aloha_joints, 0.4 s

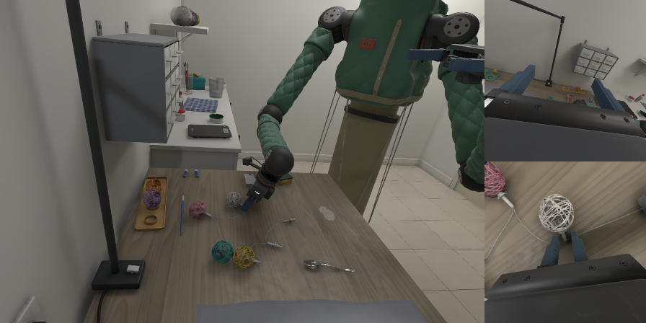R joints 37 11 -45 75 9 -103 -74, 853 -97 21, 13 -39 -91, -94 -33 0, 24. L joints 26 26 2 118 -108 60 -19, 803 266 540, 70 -71 -7, -71 -70 5, 110. Torso joints 812. Camera 1479 322 557, -72 -53 -44, -62 78 10
[0.453, 0.461, 0.039, 2.053, -1.888, 1.051, -0.323, 1.00, 0.646, 0.184, -0.786, 1.301, 0.149, -1.793, -1.299, 0.22, 0.812]

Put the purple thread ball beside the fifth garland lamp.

[0.453, 0.461, 0.039, 2.054, -1.889, 1.051, -0.323, 1.00, 0.642, 0.188, -0.785, 1.299, 0.154, -1.776, -1.306, 0.00, 0.812]
